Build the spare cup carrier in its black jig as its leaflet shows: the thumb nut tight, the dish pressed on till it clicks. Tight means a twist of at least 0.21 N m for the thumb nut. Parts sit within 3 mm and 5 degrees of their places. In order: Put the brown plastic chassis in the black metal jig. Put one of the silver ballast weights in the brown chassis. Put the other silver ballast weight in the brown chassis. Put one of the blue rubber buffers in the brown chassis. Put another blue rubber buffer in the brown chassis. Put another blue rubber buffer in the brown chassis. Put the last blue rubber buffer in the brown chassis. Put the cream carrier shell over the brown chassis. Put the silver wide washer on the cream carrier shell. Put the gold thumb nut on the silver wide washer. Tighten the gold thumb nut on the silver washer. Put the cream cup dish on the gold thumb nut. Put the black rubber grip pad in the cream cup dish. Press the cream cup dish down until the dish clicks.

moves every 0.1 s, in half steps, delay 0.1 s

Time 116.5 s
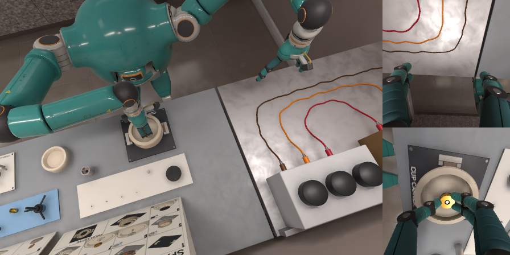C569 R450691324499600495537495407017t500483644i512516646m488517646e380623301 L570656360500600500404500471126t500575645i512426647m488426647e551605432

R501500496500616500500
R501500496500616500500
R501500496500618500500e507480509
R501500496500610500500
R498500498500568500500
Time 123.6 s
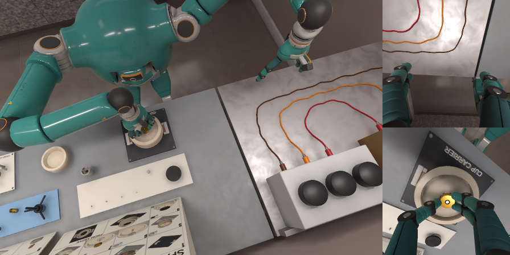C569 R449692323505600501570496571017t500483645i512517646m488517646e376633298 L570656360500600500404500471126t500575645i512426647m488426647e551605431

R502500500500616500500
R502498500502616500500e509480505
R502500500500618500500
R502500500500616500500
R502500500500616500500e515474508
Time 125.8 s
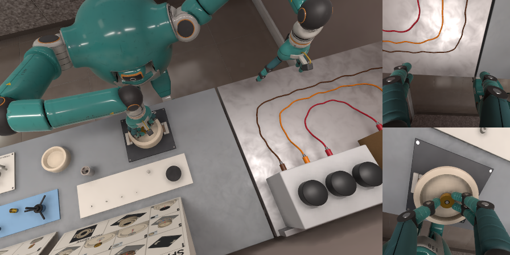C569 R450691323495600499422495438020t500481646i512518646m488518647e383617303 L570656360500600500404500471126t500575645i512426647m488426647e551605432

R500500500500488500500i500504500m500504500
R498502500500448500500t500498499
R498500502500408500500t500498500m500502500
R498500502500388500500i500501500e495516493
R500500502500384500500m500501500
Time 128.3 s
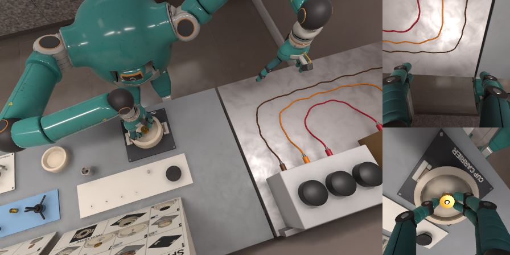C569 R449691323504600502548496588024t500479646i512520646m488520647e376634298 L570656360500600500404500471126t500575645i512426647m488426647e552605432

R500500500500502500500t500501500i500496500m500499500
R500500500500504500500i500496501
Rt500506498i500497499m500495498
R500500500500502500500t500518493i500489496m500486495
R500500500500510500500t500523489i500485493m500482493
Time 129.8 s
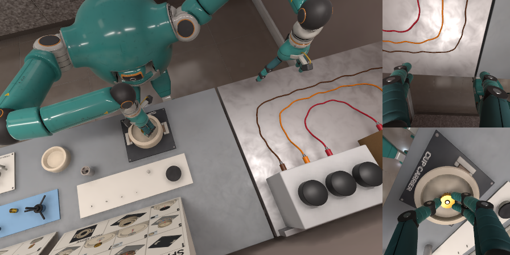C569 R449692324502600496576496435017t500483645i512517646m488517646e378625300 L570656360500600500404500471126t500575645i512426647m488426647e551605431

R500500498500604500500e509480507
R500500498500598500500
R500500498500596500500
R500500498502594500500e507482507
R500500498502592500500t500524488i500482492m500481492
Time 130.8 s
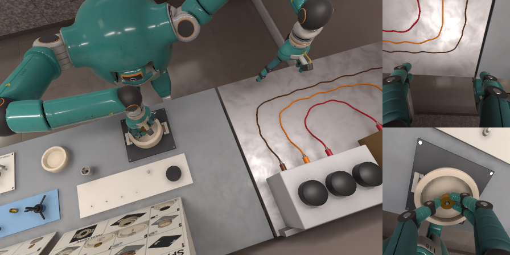C569 R450692323496600499421497439016t500483645i512514645m488518647e383617303 L571656360500600500404500471126t500575645i512426647m488426647e551605432

hold
hold
Rt500519492i500490496m500483494
R496500501502498502500t500507498i500497499m500494499
Rt500499500i500501500m500501500
R496500501500498500500t500498500i500502500m500502500
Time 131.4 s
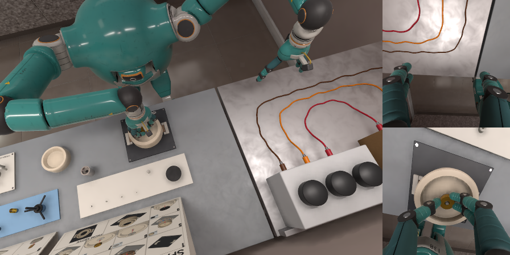C569 R450692323496600500420496441018t500482646i512514645m488519647e383616304 L570656360500600500404500471126t500575645i512426647m488426647e551605432

R495500503500496500500t500497500i500503500m500503500
R497500504500490500500t500497500i500504500m500504500
R498502502500466500500t500498499i500504500
R498502502500440500500
R498500502500426500500
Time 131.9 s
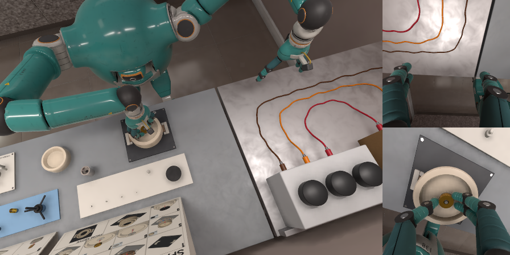C569 R449692323496600499432496427027t500477645i512519646m488523647e382617303 L570656360500600500404500471126t500575645i512426647m488426647e551605432

R498498502500428500500
R498500500500456500500t500499500i500502500
R500500500500486500500i500502501
Ri500503501
hold
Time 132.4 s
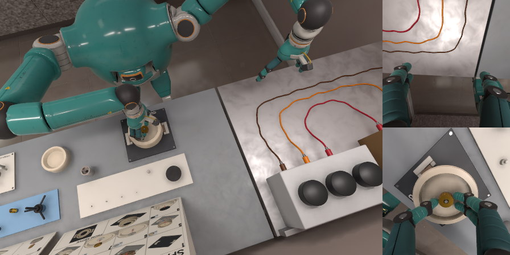C569 R449691324497600497467496406030t500476645i512522646m488524647e381620302 L570656360500600500404500471126t500575645i512426647m488426647e551605432

Rt500503500i500497500m500495499
R502500502t500504500i500495500m500494499
Rm500494500
R502500502t500504500i500496500m500495500
R500500502500502500500t500501500i500501500m500496500
R500500500500518500500t500500501i500499500m500499500e503490505
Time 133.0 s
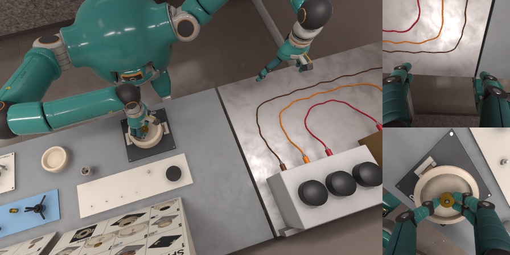C569 R449691324497600497467496406022t500480645i512519647m488518647e382620302 L570656360500600500404500471126t500575645i512426647m488426647e551605432

R502500500500536500500t500511496i500490497m500491497
R502500500500542500500t500523489i500481492m500482492
R502500500500544500500t500524488i500480492m500480491
R500500500500544500500t500521490i500482493
R500500500500544500500t500523488i500480492m500479491
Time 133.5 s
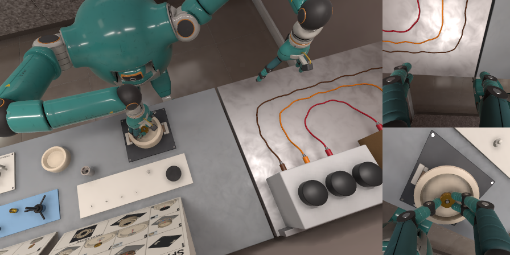C569 R450692324496600498437496422017t500483644i512517646m488517646e383618303 L570656360500600500404500471126t500575645i512426647m488426647e551605432

R500498500500544500500t500526486i500478490m500477490
R500498500500540500500t500528485i500477490m500476489
R500500500500526500500
Re501492504
hold
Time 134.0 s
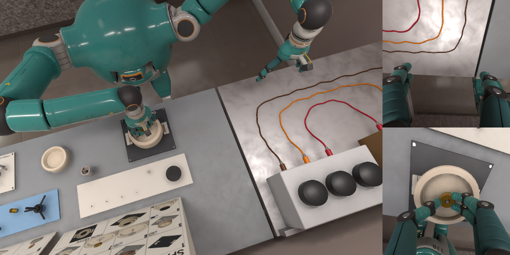C569 R450692324496600500417496445017t500483644i512517646m488516646e383616304 L570656360500600500404500471126t500575645i512426647m488426647e551605432

hold
hold
hold
hold
hold
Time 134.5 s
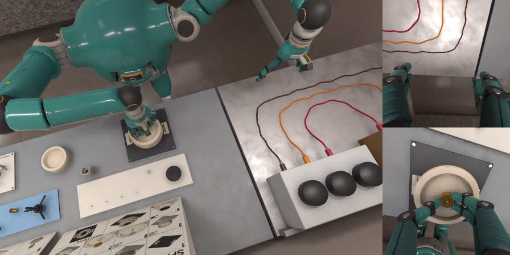C569 R450692324496600500416496445016t500483644i512517646m488515646e383615304 L570656360500600500404500471126t500575645i512426647m488426647e551605432

hold
Rt500520491i500483494m500484494
Rt500506498i500495499m500495499
Rt500499500i500501500m500501500
Rt500498500i500502500m500502500
Rt500497500i500503500m500503500
Ri500503500
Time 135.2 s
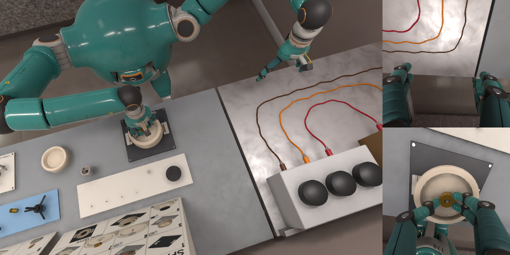C569 R450692324496600500416496446022t500480645i512520646m488518646e383615304 L570656360500600500404500471126t500575645i512426647m488426647e551605432

Rt500498500m500502500
Rt500500499
Rt500499500m500503500
Ri500501500m500503500
R500500500500494500500t500498501m500503500
R500500502500470500500t500498501i500501500
R500500502500448500500t500498501i500501500
R500500500500438500500m500501500
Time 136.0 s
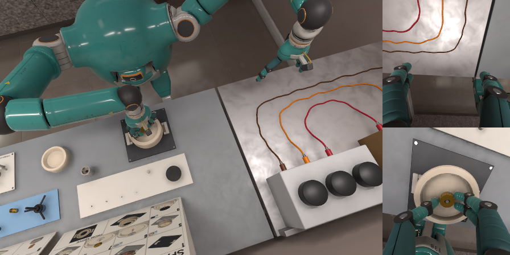C569 R450692324496600499422496438029t500477645i512523647m488523646e383616304 L570656360500600500404500471126t500575645i512426647m488426647e551605432

R500500500500442500500
R498500500500466500500
hold
hold
R500500500500500500500t500501500i500499500m500499500
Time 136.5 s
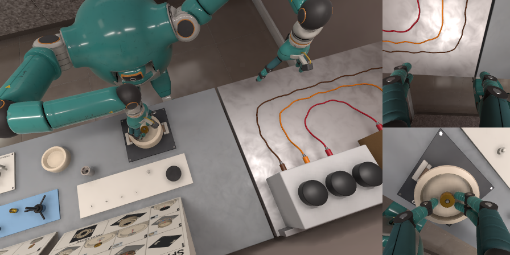C569 R449692324496600498451496413030t500476646i512523647m488523647e382619303 L570656360500600500404500471126t500575645i512426647m488426647e551605432

Rt500505500i500495500m500495500
hold
Rt500505500i500495500m500495500
Rt500505500i500499500m500495500
Rt500500499m500495500
Rt500502499i500498499m500499499
Rt500514494i500487496m500490496
Rt500524490i500481493m500484493
Rt500523489i500481493m500483493
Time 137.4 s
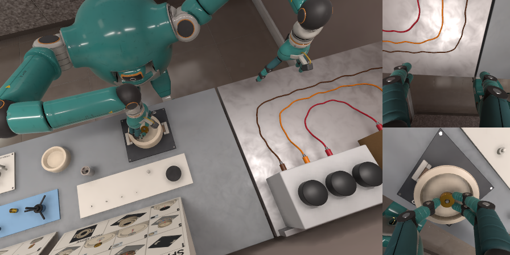C569 R449692324496600498451496413018t500482645i512518646m488517646e382619303 L570656360500600500404500471126t500575645i512426647m488426647e551605432

Rt500522490
R502498498500512500500t500523489i500480492m500483493
R502498498500528500500t500526487i500478491m500481492e501490504
R500498498500540500500t500528485i500476490m500478491
R500498498500544500500t500530484i500475489m500477490
R500500498500544500500m500478490
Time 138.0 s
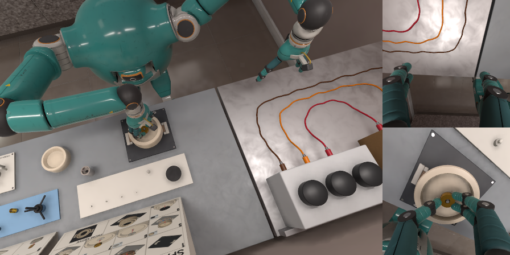C569 R450692324496600498437496423017t500483645i512518646m488516646e383617303 L570656360500600500404500471126t500575645i512426647m488426647e551605431

R500500500500544500500
R500500500500532500500
R500500502500516500500
Ri500478490m500475489
hold
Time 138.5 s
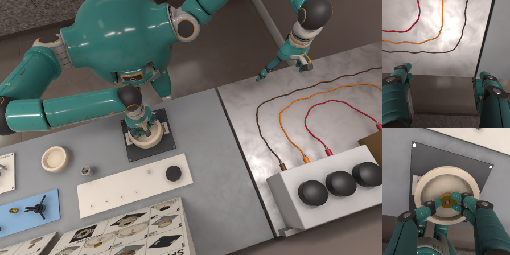C569 R450692324496600500416496445017t500483645i512516646m488517646e383616304 L570656360500600500404500471126t500575645i512426647m488426647e551605431

hold
hold
hold
hold
Rt500528485m500477490
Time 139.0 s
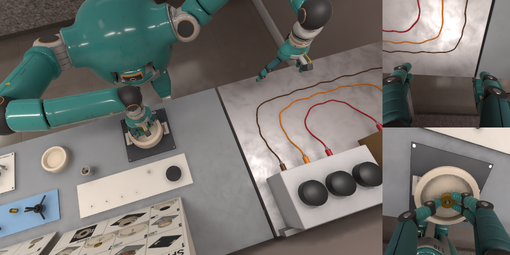C569 R450692324496600499416496446017t500483645i512517646m488517646e383616304 L570656360500600500404500471126t500575645i512426647m488426647e551605431

Rt500514494i500489496m500488496
Rt500499500i500500501m500500501
Rt500498500i500502500m500502500
Rt500497500i500503500m500503500
Rt500497500i500503499m500503499
Rt500497500i500503500m500503500
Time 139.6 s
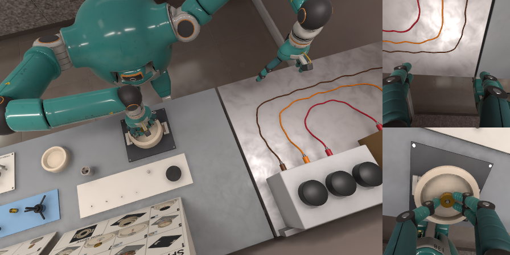C569 R450692324496600500416496446023t500480645i512520647m488520647e383616304 L570656360500600500404500471126t500575645i512426647m488426647e551605431

Ri500502500
hold
Rt500499500i500501500m500501500
Rt500498500i500501500m500501500
R500490500i500501500
R500474500m500501500
R500474500
R500488500
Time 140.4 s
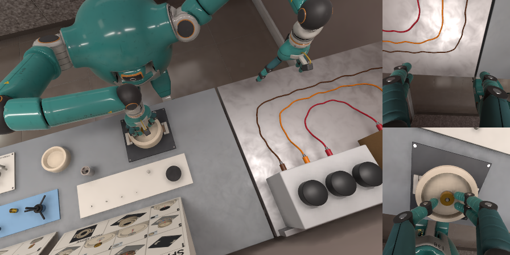C569 R450689324496600500416496446030t500476645i512523647m488523647e382615304 L570656360500600500404500471126t500575645i512426647m488426647e551605431

hold
hold
R490480496t500495500i500506500m500505500e487486506
R475460492t500486500i500514500m500514500e466478509
R446464484500498500500t500478500i500522500m500521500e434486508
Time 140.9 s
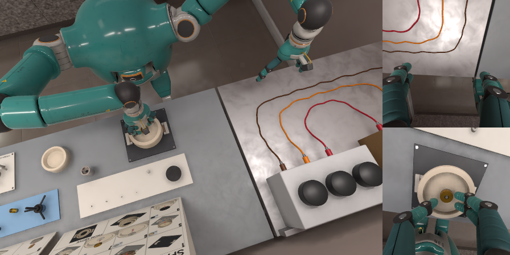C569 R449686324496600500416496446032t500475645i512524647m488524647e381613305 L570656360500600500404500471126t500575645i512426647m488426647e551605432

R417482475t500474500i500526500m500526500e406500508
R398496468502498498500t500475500i500528500m500528500e387512513
R392506467t500481500
R390512467500498500500
R390512467500496500500
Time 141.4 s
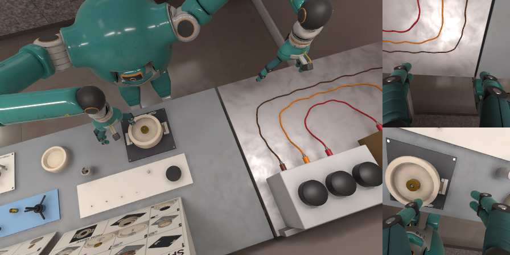C569 R426682317497600500417498445099t500442646i512558647m488558647e355614308 L570656360500600500404500471126t500575645i512426647m488426647e551605432

R390510467500496500500
R390510467500498500500
R390512465498498500500
R390512467500496500500
R390512467500498500500
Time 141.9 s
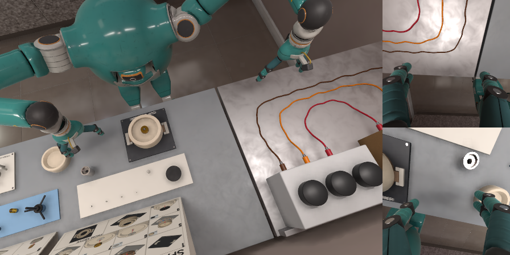C569 R396685308499600500418499442107t500437646i512562647m488562647e324623323 L570656360500600500404500471126t500575645i512426647m488426647e551605432

R392512467500498500500
R399516470500498500500
R413522472500498500500
R438530480
R463532488
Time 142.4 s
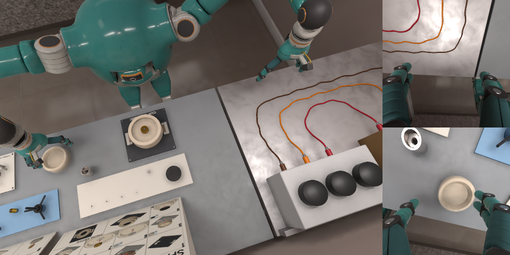C569 R368689299500600501420501440107t500437646i512562647m488562647e308630343 L570656360500600500404500471126t500575645i512426647m488426647e551605432

R483520495
R496506499
hold
hold
hold
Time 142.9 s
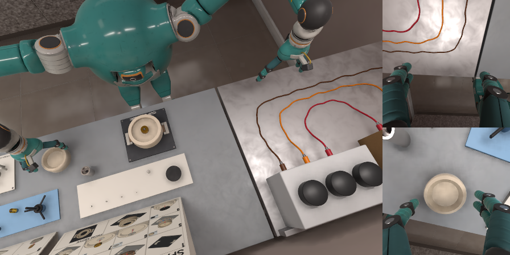C569 R363694298500600501420500440107t500437646i512562647m488562647e306630345 L570656360500600500404500471126t500575645i512426647m488426647e551605432

hold
hold
R502500498
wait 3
R502506502
R501512504498500500500
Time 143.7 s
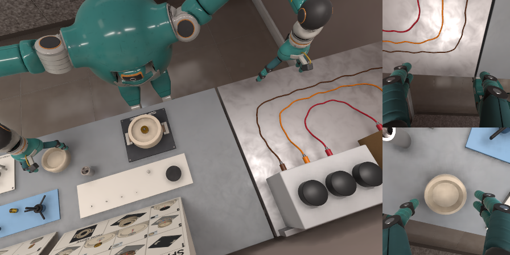C569 R363694297500600500420500440107t500437646i512562647m488562647e306630345 L570656360500600500404500471126t500575645i512426647m488426647e551605432

R501518504
R502522502
R502524500
R500522500
R500514500
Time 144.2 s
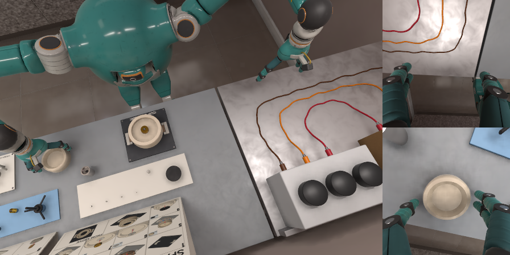C569 R364699298500600500420500440107t500437646i512562647m488562647e306630345 L570656360500600500404500471126t500575645i512426647m488426647e551605432

hold
hold
hold
Rt500509500i500493500m500493500
Rt500506500i500499500m500499500
Rt500515501i500490501m500490501
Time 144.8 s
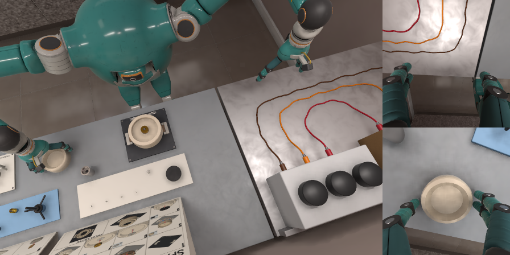C569 R364700298500600500420500440101t500441646i512559647m488559647e307631345 L570656360500600500404500471126t500575645i512426647m488426647e551605432

Rt500501500i500496500m500496500
hold
Rt500503500i500495500m500495500
Rt500521500i500486501m500486501
Rt500535497i500476500m500476500
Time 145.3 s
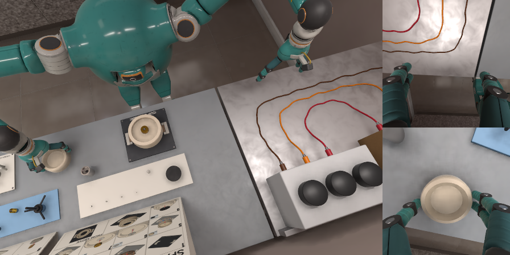C569 R364700298500600500420500440094t500444646i512555647m488555647e306631345 L570656360500600500404500471126t500575645i512426647m488426647e551605432

R502488500t500535497i500475500m500475500
R506464501500498500500t500537494i500471498m500471498
R525450508500496500500
R556450517500494500500t500534495i500472498m500472498
R583460525500490500500t500531496i500474499m500474499
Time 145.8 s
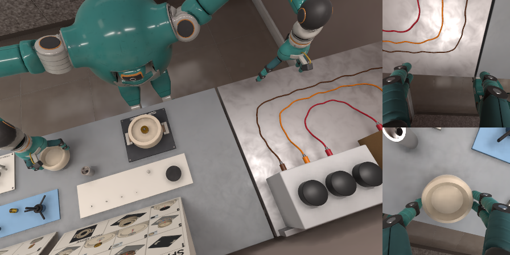C569 R368693299500600499421500439090t500447646i512554647m488554647e307630344 L570656360500600500404500471126t500575645i512426647m488426647e551605432

R601472530500488500500t500528497i500477499m500477499e547476434
R609482531502488500500t500525499i500480500m500480500
R611482531500488500500t500523499i500482500m500482500
R612486534500486498500t500521499i500484500m500484500
R614486534500486498500t500520499i500485500m500485500
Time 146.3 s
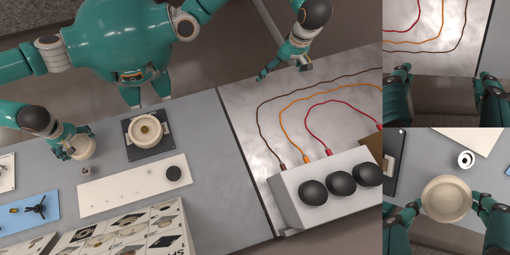C569 R396686308500600499428499430091t500446646i512554647m488554647e321624326 L570656360500600500404500471126t500575645i512426647m488426647e551605432

R614484534502486500500t500519499e603466435
R612484534500486500500t500521499i500484500m500484500e610466446
R612486534500486498500e612472457
R612486534500486498500t500523499i500483500m500483500e614476467
R608488533500488498500e615480477
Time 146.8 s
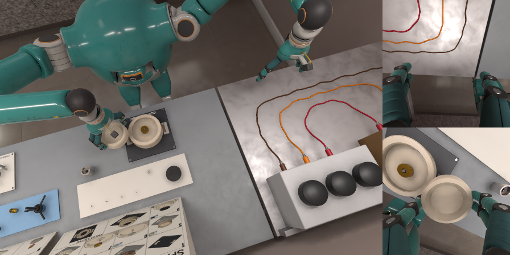C569 R427682317500600499439499421091t500446646i512554647m488554647e351615309 L570656360500600500404500471126t500575645i512426647m488426647e551605431

R601494530500490498500e608490484
R583506525500492498500e589498489
R556520517500494498500e562504493
R529520509
R510510502
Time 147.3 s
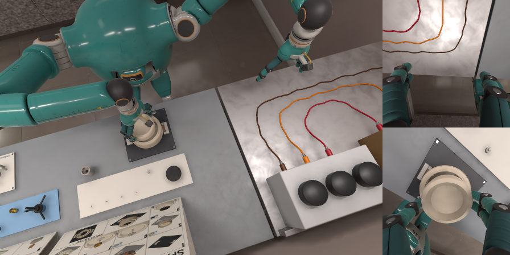C569 R449683324500600499445500416091t500446646i512554647m488554647e377613305 L570656360500600500404500471126t500575645i512426647m488426647e551605432

R500504500500500500500
hold
hold
hold
R500502498
R500506498502500498500
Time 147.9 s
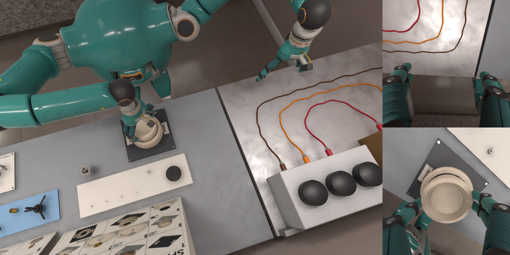C569 R450684324500600499445500416091t500446646i512554647m488554647e379613305 L570656360500600500404500471126t500575645i512426647m488426647e552605432

R500512500
R500516500
R502518500
R500518500
hold
